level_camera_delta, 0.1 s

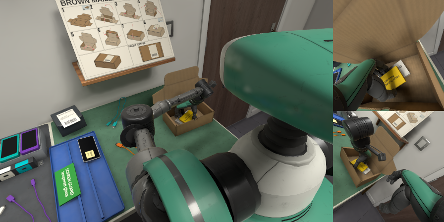R 306 478 737, -14 98 10, -83 -17 54, 66, tips 15 6 124, 24 87 126, 7 87 126, -10 40 66, -21 39 60. L 98 618 694, 10 99 -9, 73 -13 -67, 47, tips 15 -15 124, 21 -77 125, 4 -78 125, -12 -78 122, -28 -90 109. Base. Camera 1502, -1 64 77, 100 2 0

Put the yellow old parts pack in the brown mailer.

R500500501500500500501t500500500i500500500m500500500r500499500l499500499 L500505500499500500485t500489499i500504500m500503499r500502500l500500500 B500500500
